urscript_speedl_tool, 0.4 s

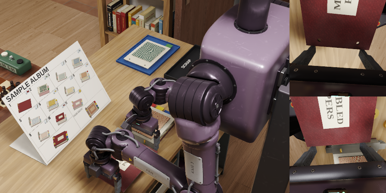R -11 1132 1061, 1 100 1, -83 1 56, 110. L -142 1131 870, -1 100 0, 83 0 -56, 110. Base. Camera 1204, 0 65 76, 100 0 0

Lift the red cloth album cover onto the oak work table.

speedl(in_tool([-0.002, 0.000, 0.000, 0.00, 0.00, 0.00]), a=5) # right
rq_move(0) # right
speedl(in_tool([0.001, 0.000, 0.000, 0.00, 0.00, 0.00]), a=5) # left
rq_move(0) # left
set_base([0.000, 0.069, 0.001])
